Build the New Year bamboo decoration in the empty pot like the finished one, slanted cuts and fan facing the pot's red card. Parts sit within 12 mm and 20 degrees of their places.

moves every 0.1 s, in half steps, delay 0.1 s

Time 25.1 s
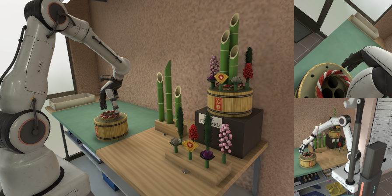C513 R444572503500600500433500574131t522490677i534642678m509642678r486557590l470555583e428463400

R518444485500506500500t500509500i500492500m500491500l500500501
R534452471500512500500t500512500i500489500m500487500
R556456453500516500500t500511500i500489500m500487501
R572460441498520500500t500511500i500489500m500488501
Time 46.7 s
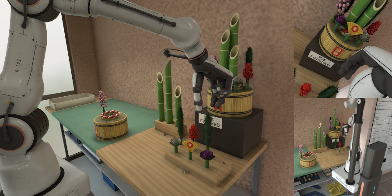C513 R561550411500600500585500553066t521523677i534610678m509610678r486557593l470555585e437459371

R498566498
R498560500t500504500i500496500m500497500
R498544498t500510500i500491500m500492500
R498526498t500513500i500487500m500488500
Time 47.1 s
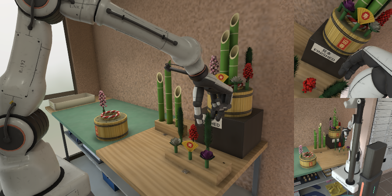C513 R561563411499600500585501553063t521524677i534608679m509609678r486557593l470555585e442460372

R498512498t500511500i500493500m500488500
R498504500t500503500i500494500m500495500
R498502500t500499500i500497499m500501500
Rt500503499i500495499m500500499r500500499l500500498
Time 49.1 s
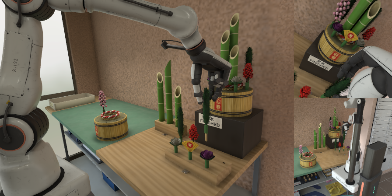C513 R559538412501600501585499553042t521534676i534598678m509597677r485560582l469558574e434458371

R453400523500496502500
R446408530500492502500
R439412539498490502500
R434424548498488502500
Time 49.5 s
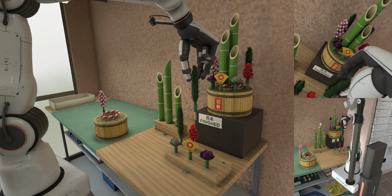C513 R548518418501600501583499556042t521534676i534598678m509597677r485560582l469558574e425456370

R430432559500486502500
R429444565501484504500
R430454571501480504500
R429464579500478502500
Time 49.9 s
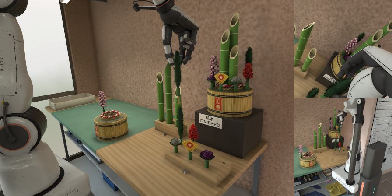C513 R534504431500600500577500564042t521534676i534598678m509597677r485560582l469558574e417455369

R429472583500478502500
R430480585500478502500
R432488585500476502500
R432494587502474502500
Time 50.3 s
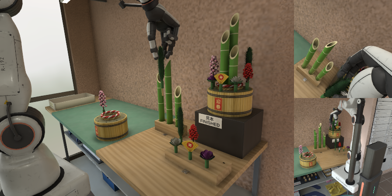C513 R519499449500600499565501576042t521534676i534598678m509597677r485560582l469558574e415455369

R432500587502476502500
R430506585502476502500
R428510587502476502500
R429514583502476502500
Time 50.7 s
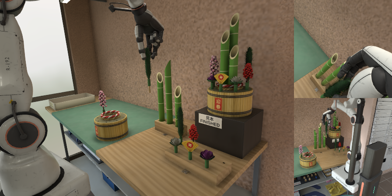C513 R504499467500600498550502587042t521534676i534598678m509597677r485560582l469558574e416455371

R427518583502476502500
R429522579502476502500
R427524579502478502500
R426528576502478502500
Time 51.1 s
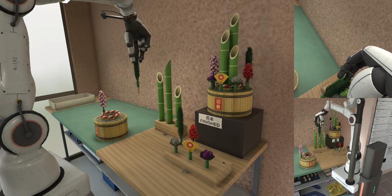C513 R489503486500600498534502594042t521534676i534598678m509597677r485560582l469558574e418456375

R426530574502478502500
R424534572502478502500
R421538568504480501500
R420542564504480499500
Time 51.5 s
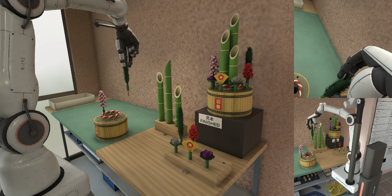C513 R473510502500600498518502598042t521534676i534598678m509597677r485560582l469558574e420457381

R420546560502480500500
R422552558502482502500
R425558553504484501500
R432564544504486501500
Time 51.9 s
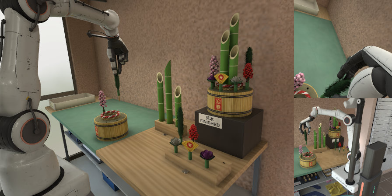C513 R456520516500600498505502600042t521534676i534598678m509597677r485560582l469558574e420458388

R442570535502488502500
R461568524502492502500
R479558511502496502500
R494538501
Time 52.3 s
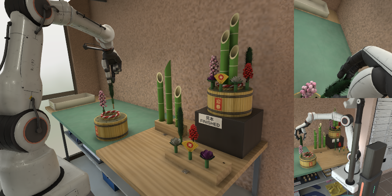C513 R445534523500600498497502600042t521534676i534598678m509597677r485560582l469558574e420460393

hold
hold
hold
hold
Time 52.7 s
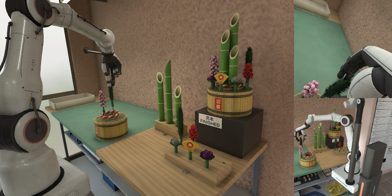C513 R445538524500600499496501600042t521534676i534598678m509597677r485560582l469558574e420460394

hold
hold
R503498495
hold
R501498496
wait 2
R498500498
